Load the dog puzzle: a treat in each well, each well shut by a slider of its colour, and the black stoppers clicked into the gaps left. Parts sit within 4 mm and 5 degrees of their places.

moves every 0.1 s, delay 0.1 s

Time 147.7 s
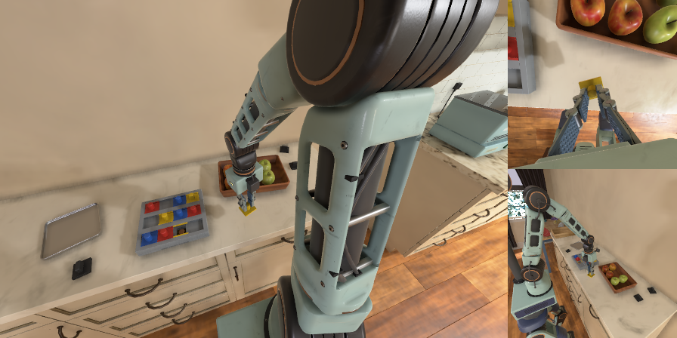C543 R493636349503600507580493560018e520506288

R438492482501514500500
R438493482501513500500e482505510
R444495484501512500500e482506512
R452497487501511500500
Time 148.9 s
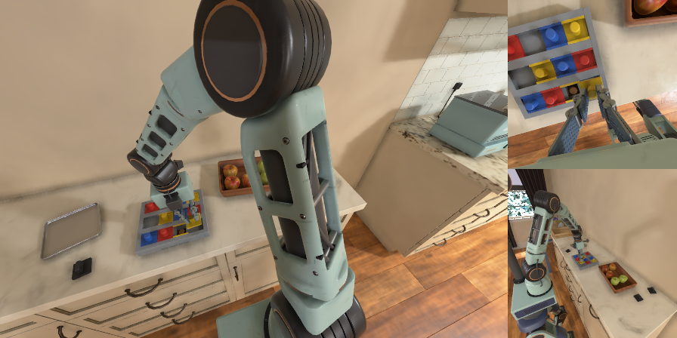C543 R450636337507599510595490531018e504511296

R500506500
R500511500
R500513500
R501510500
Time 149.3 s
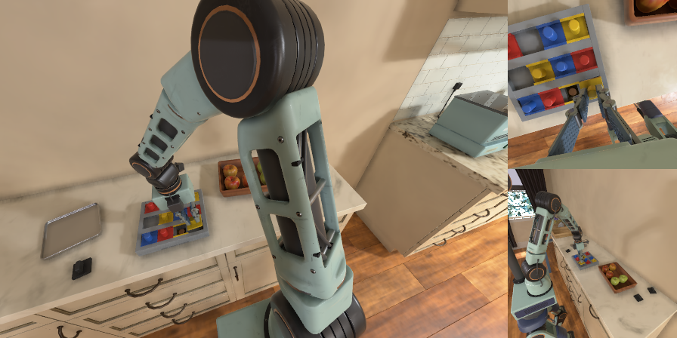C543 R450640337507599510595490531018e502512298

R501507499
R500504498499501500500
R499503499496501499500
R499503502493500498500
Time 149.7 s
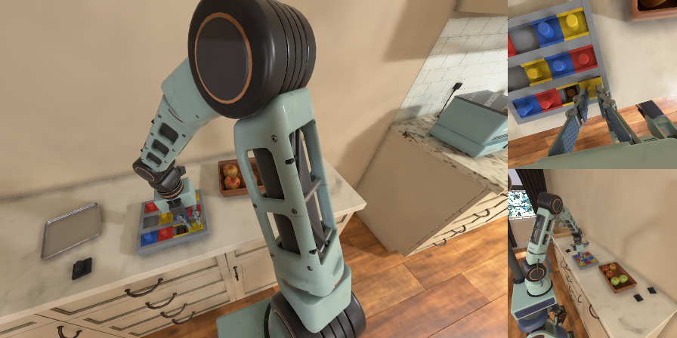C543 R450642337508599507595491530018e501513300

R499504502494500500500
R500504501497500503500
R501505500499500506500
R502506501499500506500
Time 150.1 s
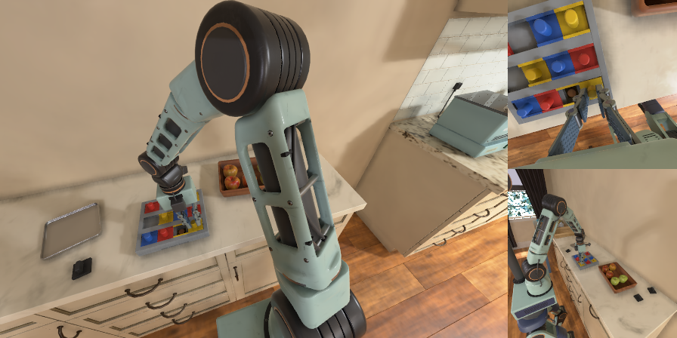C543 R450644337506600501595494531018e501515303

R502504501499500504500
hold
hold
hold
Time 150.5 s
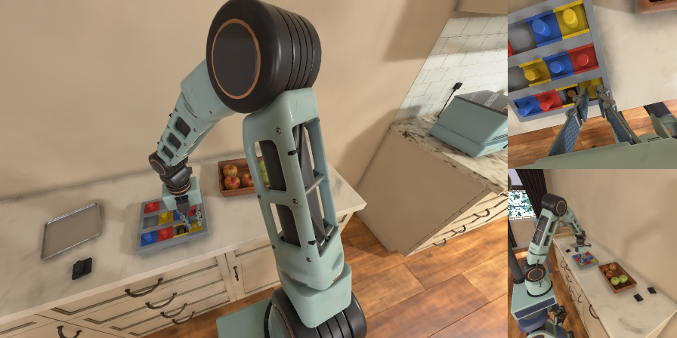C543 R451645338500600500595499531018e504514304

R492501497
R483501494
R475501492
R473500491
